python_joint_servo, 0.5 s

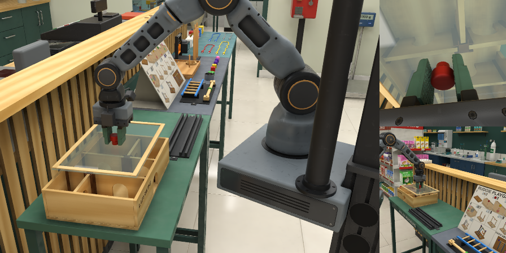R joints -32 37 96 0 47 97, 476 256 134, 0 0 -100, -91 -42 0, 27. Torso joints 529. Base. Camera -223 924 600, 51 -76 -41, -83 -56 1
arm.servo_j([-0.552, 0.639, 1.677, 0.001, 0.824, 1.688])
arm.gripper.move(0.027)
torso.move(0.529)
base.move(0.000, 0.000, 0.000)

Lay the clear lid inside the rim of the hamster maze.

arm.servo_j([-0.640, 0.644, 1.670, 0.011, 0.829, 1.779])
arm.gripper.move(0.000)
